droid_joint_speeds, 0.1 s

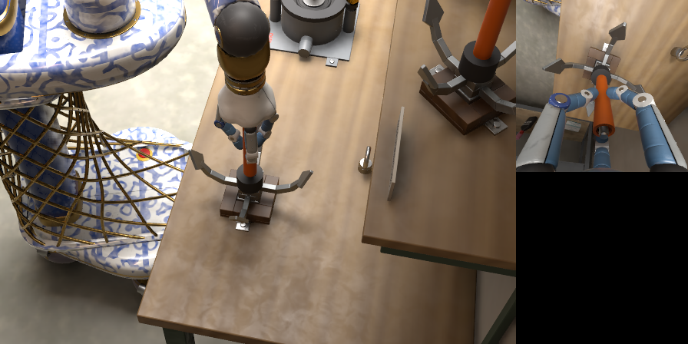R joints 41 34 -32 82 19 68 -45, 309 -461 167, 3 -2 -100, 86 -50 3, 16, tips 0 -15 146, 14 8 146, -16 9 146. Torso joints 526. Base. Camera 223 -1198 1127, 8 58 -81, 99 -13 0

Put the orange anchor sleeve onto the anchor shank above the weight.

[0.00, 0.02, 0.01, 0.00, 0.01, -0.02, 0.00, 0.99, 0.000, 0.000, 0.000, 0.000, 0.000, 0.000, 0.000, 0.000, 0.000, 0.000, 0.000, 0.000, 0.00]
